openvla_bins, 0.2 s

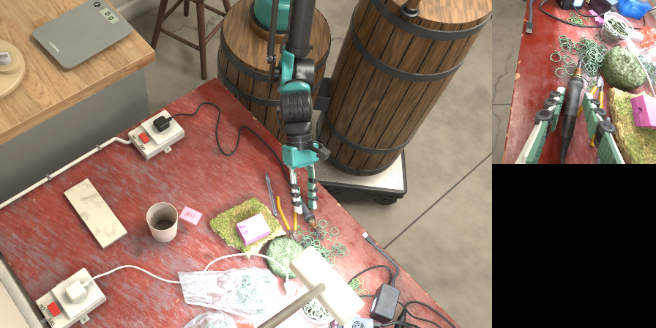R 154 103 1334, 12 96 26, -88 22 -42, 32. Camera 1222, 8 -50 -87

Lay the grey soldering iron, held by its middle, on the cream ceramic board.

128 128 128 127 127 129 0
